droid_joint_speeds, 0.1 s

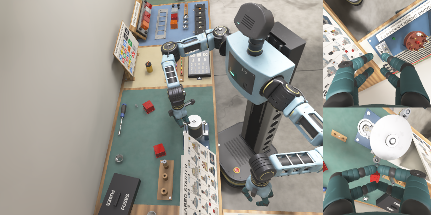R joints 85 22 -84 96 -94 91 163, 452 -16 989, 1 5 -100, -1 100 5, 0, tips 19 -8 110, 19 8 109, -19 6 108, -19 -6 108. L joints 127 92 -108 107 -95 107 130, 385 494 1086, 4 14 -99, -47 88 10, 15, tips 19 16 131, 19 -16 131, -19 -15 131, -19 15 131. Torso joints 721. Base. Camera 696 677 2124, -14 -59 -80, -89 42 -16

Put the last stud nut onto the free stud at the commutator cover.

[0.08, -0.25, -0.13, -0.20, -0.04, 0.20, 0.06, 1.00, 0.000, 0.000, 0.000, 0.000, 0.000, 0.000, 0.000, 0.000, 0.000, 0.000, 0.000, 0.000, 0.00, 0.00, 0.00, -0.01, 0.00, 0.00, -0.01, 0.87, 0.000, 0.000, 0.000, 0.000, 0.000, 0.000, 0.000, 0.000, 0.000, 0.000, 0.000, 0.000, 0.000, 0.000, 0.000, 0.00]
